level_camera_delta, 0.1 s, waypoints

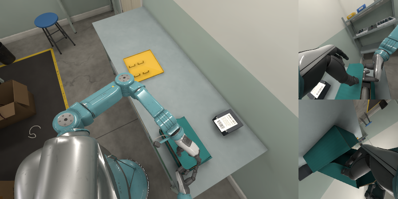R 191 822 66, 70 -7 71, -67 28 69, 1, tips 16 27 123, 19 40 121, 6 45 63. L 152 714 81, 12 93 -35, -86 28 43, 48, tips 13 -4 124, 15 -89 126, 7 -43 74. Base. Camera 939, -3 88 47, 100 3 0

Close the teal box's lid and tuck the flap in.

R499500500500500499499t497530488i506475482m500500500 L485514536494500489501t501500500i500501500m500500499 B500500500
